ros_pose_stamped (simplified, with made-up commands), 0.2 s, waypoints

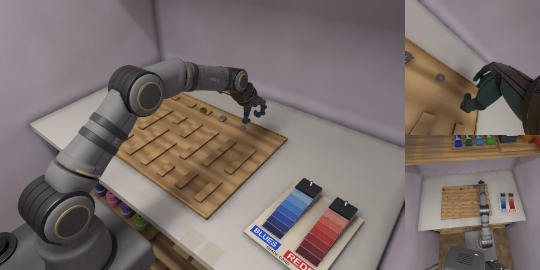R 682 -36 76, 0 0 -100, 97 -23 0, 21, tips 13 16 91, 14 62 91, 5 37 62. Base. Camera -25 -444 651, 58 53 -62, 65 -76 -4
pose: {position: {x: 0.6823, y: -0.0364, z: 0.0763}, orientation: {x: -0.784, y: -0.620, z: 0.002, w: 0.000}}
gripper: {position: 0.0210}
thumb: {thumb_x: 0.0133, thumb_y: 0.0159, thumb_z: 0.0906}
index: {index_x: 0.0138, index_y: 0.0622, index_z: 0.0911}
middle: {middle_x: 0.0053, middle_y: 0.0367, middle_z: 0.0623}
base: {forward: 0.0000, left: 0.0000, turn_left: 0.000}

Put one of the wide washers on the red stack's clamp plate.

pose: {position: {x: 0.7014, y: 0.0131, z: 0.0492}, orientation: {x: -0.791, y: -0.611, z: 0.002, w: 0.000}}
thumb: {thumb_x: 0.0132, thumb_y: 0.0155, thumb_z: 0.0905}
index: {index_x: 0.0135, index_y: 0.0627, index_z: 0.0909}
middle: {middle_x: 0.0053, middle_y: 0.0360, middle_z: 0.0623}
base: {forward: 0.0000, left: 0.0001, turn_left: 0.000}
